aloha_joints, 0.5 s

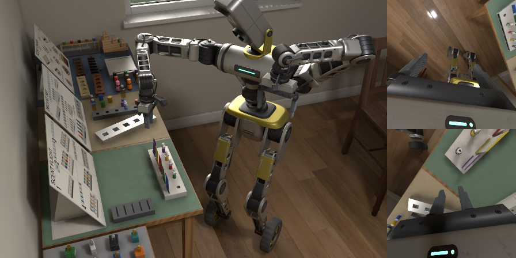R joints 97 75 -103 117 -91 83 -65, 374 -327 938, 0 0 -100, 96 28 1, 32. L joints -16 136 44 111 138 -90 45, 338 222 1190, 0 0 -100, 0 -100 0, 110. Torso joints 418. Base. Camera 1532 627 2015, -68 -43 -60, -53 85 0
[-0.276, 2.382, 0.762, 1.930, 2.411, -1.568, 0.792, 1.00, 1.691, 1.306, -1.796, 2.040, -1.592, 1.452, -1.127, 0.29, 0.418, 0.000, 0.000, 0.000]

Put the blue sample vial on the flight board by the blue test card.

[-0.276, 2.383, 0.762, 1.931, 2.411, -1.568, 0.793, 1.00, 1.673, 1.683, -1.754, 2.056, -1.621, 1.499, -1.329, 0.29, 0.418, 0.000, 0.000, 0.000]
